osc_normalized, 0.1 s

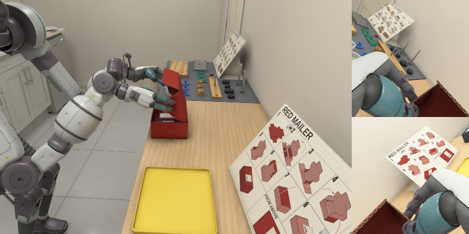R 789 -85 1029, 77 48 -42, 53 -84 2, 2, tips 22 46 153, 29 71 155, 5 67 155. L 773 135 1027, 85 -35 -40, -38 -93 0, 0, tips 23 -48 153, 30 -70 155, 6 -66 155. Base. Camera 848 -1011 1460, -3 88 -47, 100 4 3

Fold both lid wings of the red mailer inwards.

[-0.037, -0.006, -0.061, 0.042, -0.060, 0.012, 1.00, 0.000, 0.000, 0.000, 0.000, 0.000, 0.000, 0.000, 0.000, 0.000, -0.036, 0.002, -0.061, -0.028, -0.069, -0.009, 1.00, 0.000, 0.000, 0.000, 0.000, 0.000, 0.000, 0.000, 0.000, 0.000, 0.000, 0.000, 0.000]
